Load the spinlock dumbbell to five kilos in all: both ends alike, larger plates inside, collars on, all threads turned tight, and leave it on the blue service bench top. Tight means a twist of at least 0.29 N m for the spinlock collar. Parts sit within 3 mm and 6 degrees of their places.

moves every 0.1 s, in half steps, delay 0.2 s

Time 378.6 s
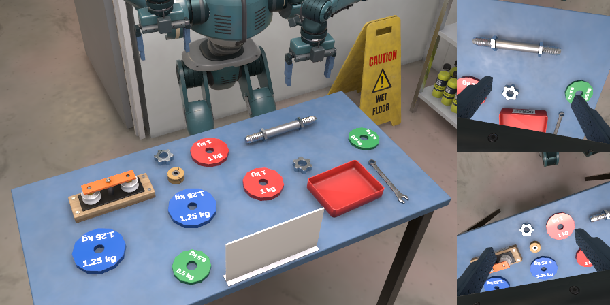C544 R461690542500600501595500531110e406652591 L558712544500600500595500531110e603670604

hold
R500496500 L500496500
R500482500e500482500 L500482500e500482500
R500466500e500464500 L500466500e500464500
R500452500e500454500 L500452500e500454500
R500446500e503452501 L500446500e498454501
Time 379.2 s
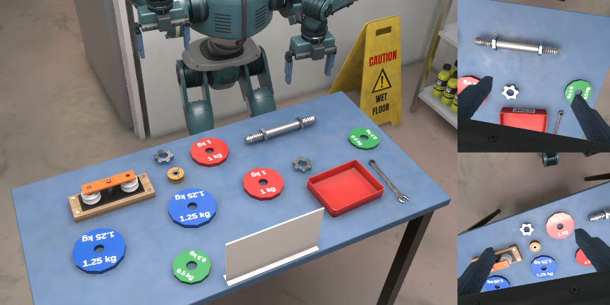C544 R461686542500600501595499531110e406648591 L558708544500600500595500531110e602666604

R500450500e503454501 L500450500e498454501
R500458500e500458500 L500458500e500458500
R500460500e500458500 L500460500e500458500
R500460500e500458500 L500460500e500458500
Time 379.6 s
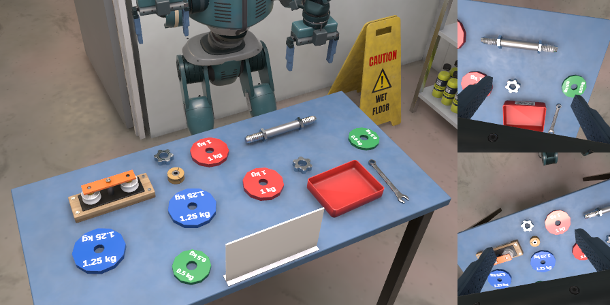C544 R461676542500600501595500532110e407639591 L558698545500600500595500531110e602656604

R500468500e497462499 L500468500e503462501
Re496478498 Le504478500
R500498500
hold
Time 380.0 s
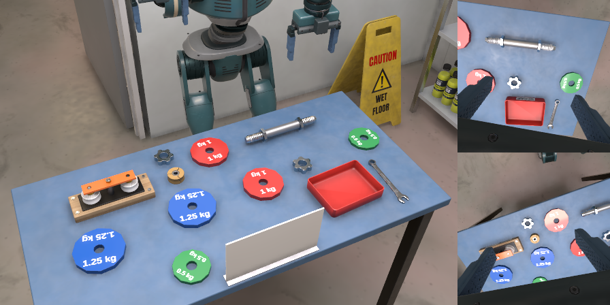C544 R461669542500600501595500531110e406631591 L558691545500600500595500531110e603649604

hold
hold
L500498500
B501498500
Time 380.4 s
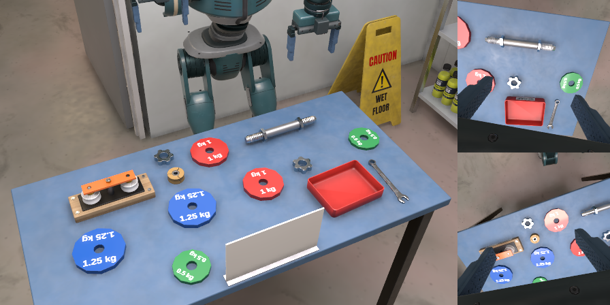C544 R461670542500600501595500531110e406631590 L559692544500600500595500531110e603649604

B502495501
B503491502
B505487502
B506483503
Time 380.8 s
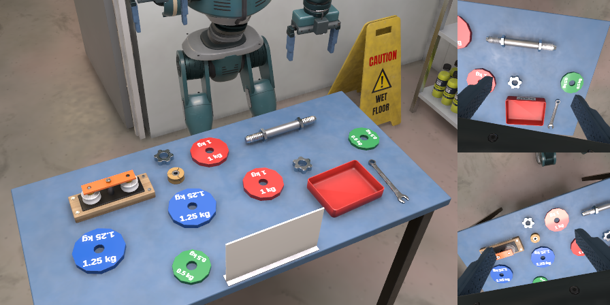C544 R460670541500600501595500532110e405631589 L557692543500600500595500531110e601649603

B508480503
B509477504
B510474505
B511471505
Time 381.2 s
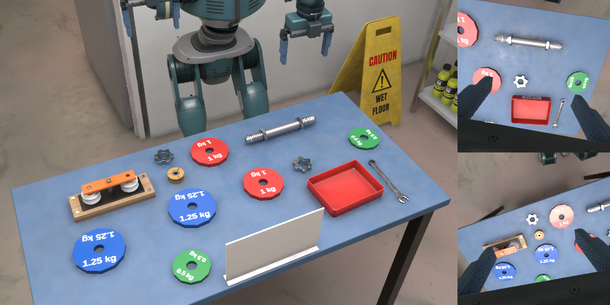C544 R455669536500600501595500532110e400631584 L552691539500600500595500532110e597649600

B512468505
B513466506
B513464507
B514463507
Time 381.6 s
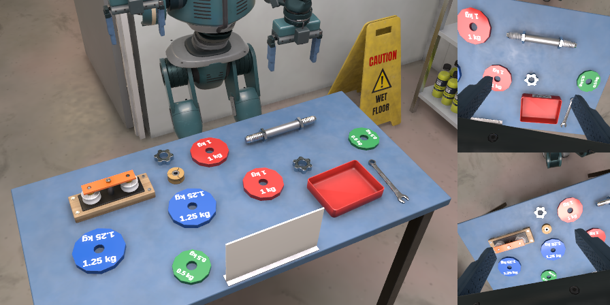C544 R445670525500600501594500534110e388631572 L542691530500600500594500533110e585649591

B514462506
B515462506
B515462507
B515461507
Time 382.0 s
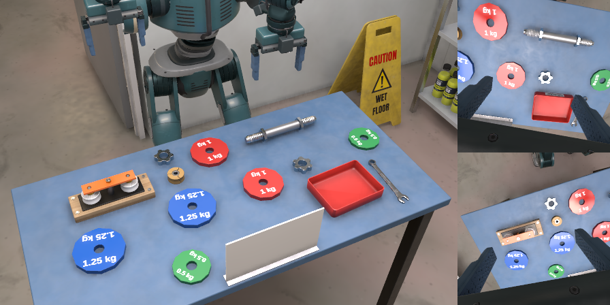C544 R435670514500600501593500536110e380631562 L533692521500600500594500535110e575649584

B514462507
B514462507
B514464506
B513466506
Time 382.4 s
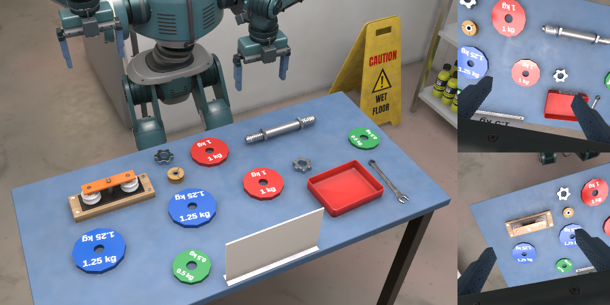C544 R425670502500600501593499538110e368631548 L522691510500600500593500537110e563649574

B512468506
B512470505
B511473504
B509476504
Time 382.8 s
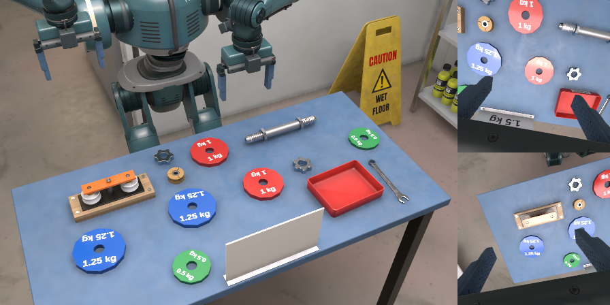C544 R414670489500600501592499540110e355631533 L511691500500600500592500539110e550649563

B508479504
B506482503
B505486502
B504490502
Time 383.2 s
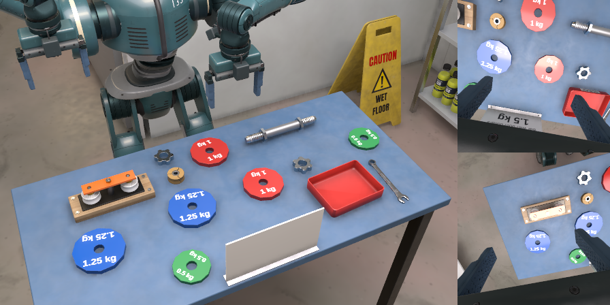C544 R409670482500600501591499541110e349631525 L505691494500600500592500540110e543649557

B503494502
hold
hold
hold
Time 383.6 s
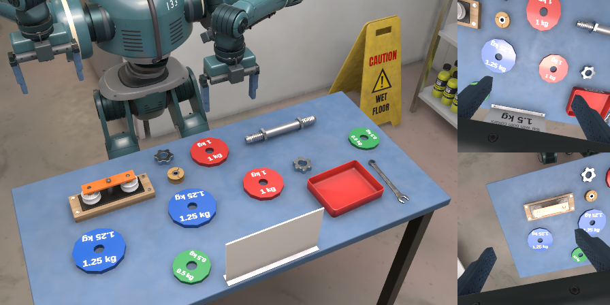C544 R407670479500600501591499541110e347631522 L504692491500600500592500540110e541649556

hold
R496500498499504498500
R492500495497512495500
R488498491496520490500
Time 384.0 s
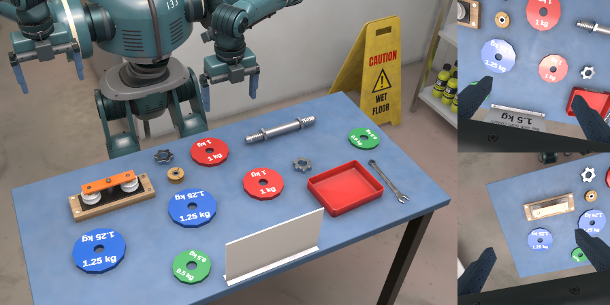C544 R407670479501600501592499540110e347631522 L504692492500600500592500540110e541649556

R483498487496528486500e475510517
R480498482495538480500e468512524
R477498481494544475500e462520526
R473500479495550473500e457528526
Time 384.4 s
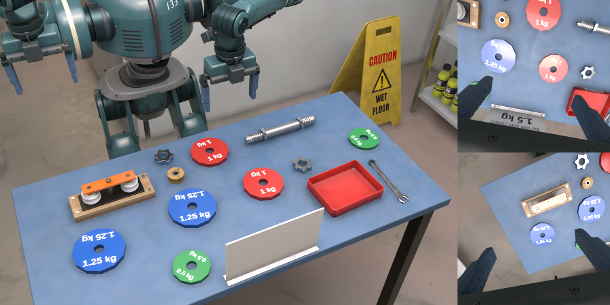C544 R404669477508600497597493524110e344633524 L504692492500600500592500540110e541649556

R472502477497554469500e454534528
R474502473500558462500e453542526
R478504471504562457500e452550525
R484506470509562453500e454558521
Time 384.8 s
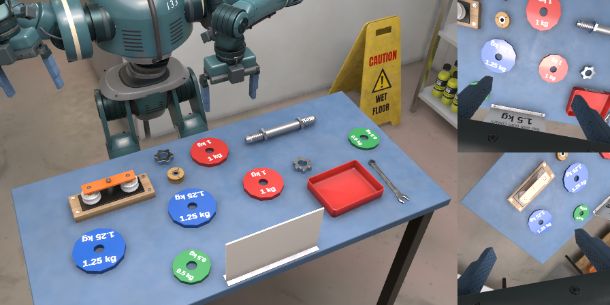C544 R398669472530594486593468482110e332641531 L504691492500600500592500540110e541649556

R491508470513562448500e458564516
R500506469518560445500e461572510
R513504471522556440500e469574503
R527504472528550438500e477576493
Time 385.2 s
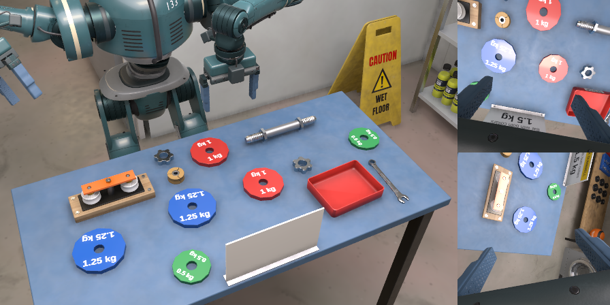C544 R395670465555580474557442441110e323655535 L504691492500600500592500540110e541649556

R538500474534544437500e487576482
R551494476539538437500e494574475
R563488480541532437500e502572466
R578490490549522438500e511566456
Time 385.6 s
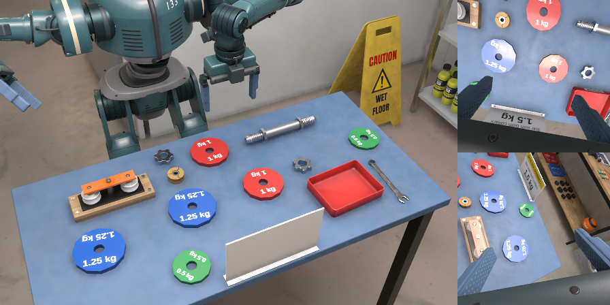C544 R401671460575559469510443418110e320667533 L504692492500600500592500540110e541649556

R596508500567512440500e523566446
R610546515588502449500e532564438
R619580533604490460500e541562440
R617598550613482471500e550558439
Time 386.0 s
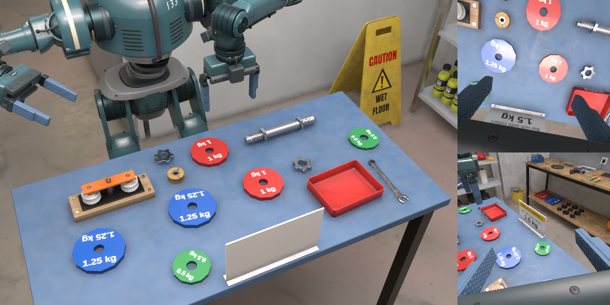C544 R422673459593532480480496402110e324685520 L504691492500600500592500540110e541648556

R609602563615480481500e552558447
R598592569607480491500e551556457
R586578572597478497500e549554465
R575564569585480502500e547542469
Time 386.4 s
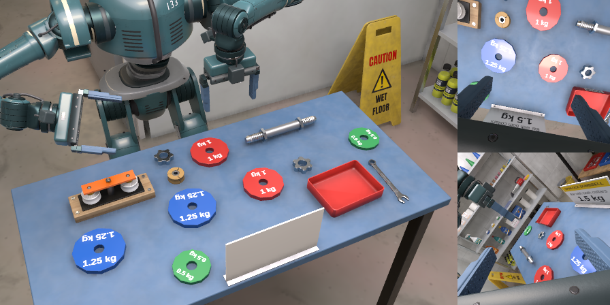C544 R446694471597518515497572431110e335698509 L504691492500600500592500540110e541649556

R563554565575482504500e542538477
R552540558561484505500e538530482
R539530549548486506500
R529522536535488507500
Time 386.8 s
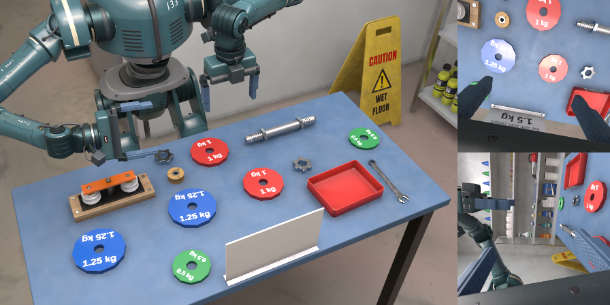C544 R461706485594504535503598481110e345706503 L504691492500600500592500540110e541649556

R518514522522492505500
R508506509
R502502503503500501500
hold
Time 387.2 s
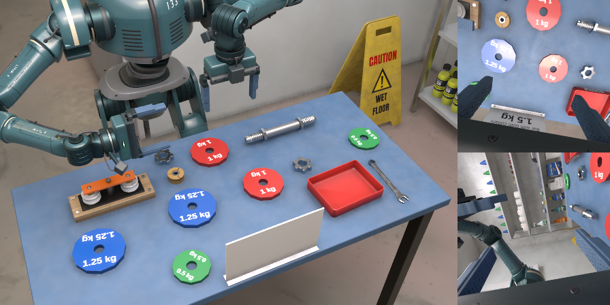C544 R465709490591500541500600500110e348709502 L504692492500600500592500540110e541649556

hold
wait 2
L497512495500502500460
L492526491500506500460
L487548482500510500460
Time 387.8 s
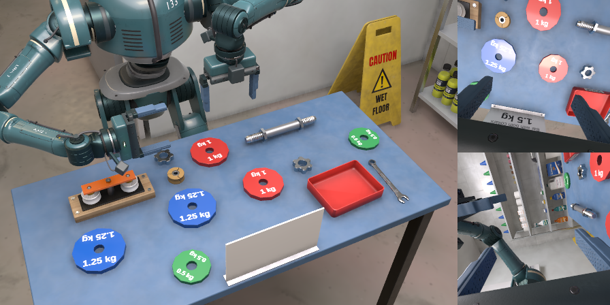C544 R465709490591500541500600500110e348709502 L504692492500600500592500540110e541649555

L482568474500514500466
L475586466500520500500
L472598461500522500500
L471602459500522500500
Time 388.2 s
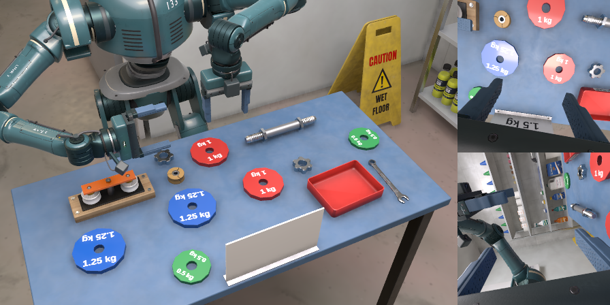C544 R465709490591500541500600500110e348709502 L500703487500600500595500532075e539656550

L472602461500522500500
L472602461497522499500
L472602461497522499500
L473598463500520500500e453550470
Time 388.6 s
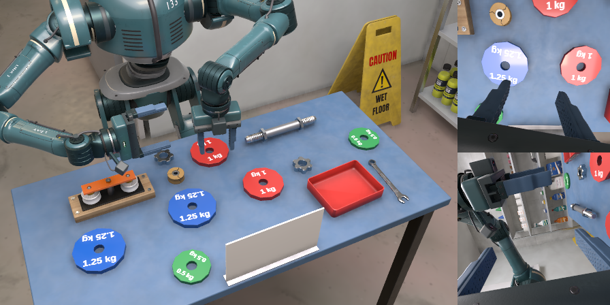C544 R465709490591500541500600500110e348709502 L495722480500600501598500518064e534665543

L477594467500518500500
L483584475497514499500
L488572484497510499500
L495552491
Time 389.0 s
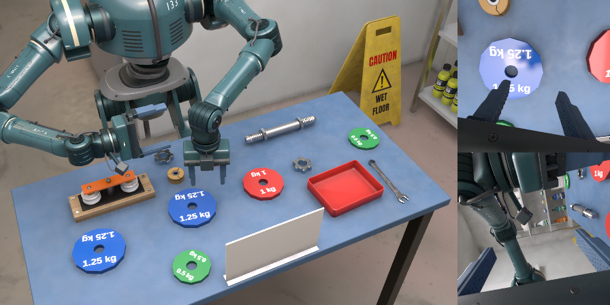C544 R465709490591500541500600500110e348710502 L489746471500600501600500502064e523680536

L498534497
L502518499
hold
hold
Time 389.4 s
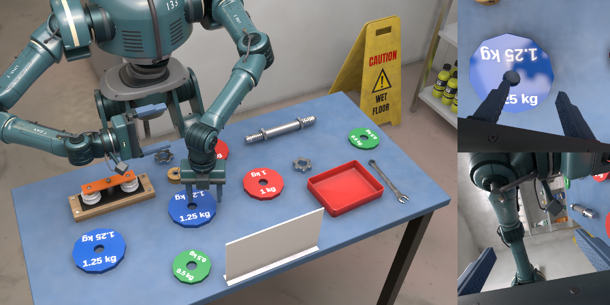C544 R465709490591500541500600500110e348710502 L487756470501600500600499498064e521685535

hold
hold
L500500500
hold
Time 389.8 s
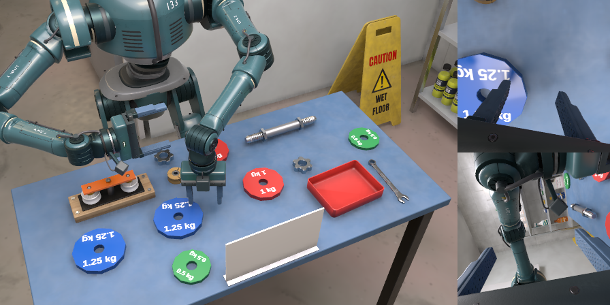C544 R465709490591500541500600500110e348710502 L488757470501600500600499499064e521685535

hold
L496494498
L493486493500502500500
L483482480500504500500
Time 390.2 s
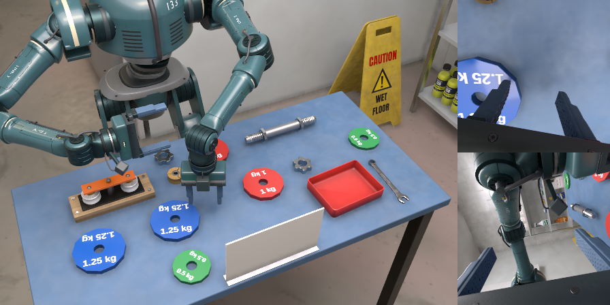C544 R465709490591500541500600500110e348710502 L487757470501600500600499499064e521685535

L471486468500504500500
L464500461500506500500
L462510457500506500500
L470518467500504500500
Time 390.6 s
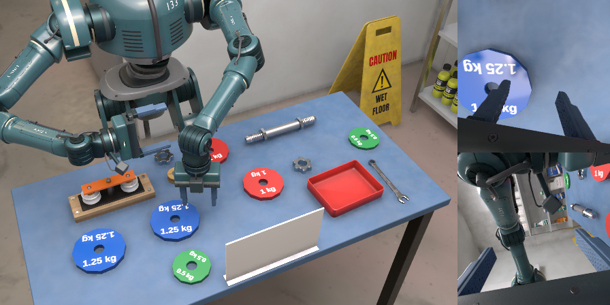C544 R465709490591500541500600500110e348710502 L482754464500600500600500495064e510686532

L479520478
L491516489497502499500
L498510497
R500500500
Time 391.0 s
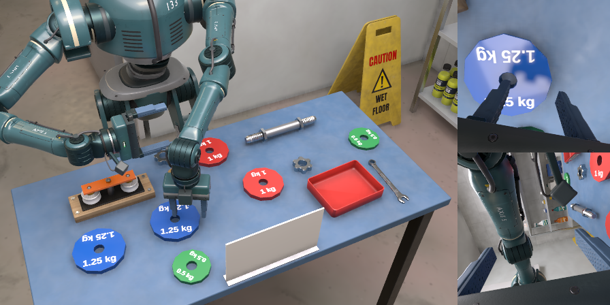C544 R465709490591500541500600500110e348710502 L477758459500600500600500493064e495691531

hold
hold
R500500500500500500460 L500508500
R500500500500500500460 L500516500
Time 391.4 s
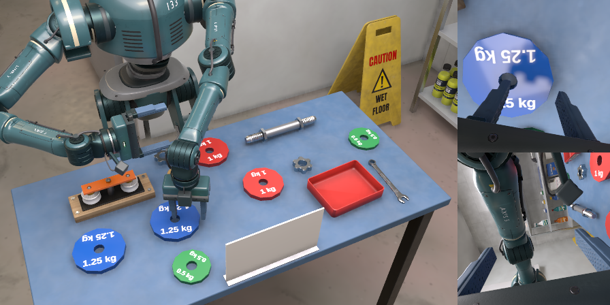C544 R465709490591500541500600500110e348710502 L477758459500600499600500493064e495691531

R501500502500500500460 L498526501502502499500
R501500502500500500460 L499528503
R501500502500500500461 L499522503500502500500
R500500500 L503512501498500501470
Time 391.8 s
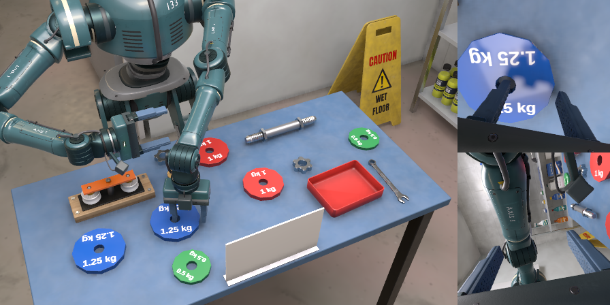C544 R465709491591500541500600500080e348710502 L477763459500600500600500492064e491695531

L500504500500500500500
L499496498
hold
hold
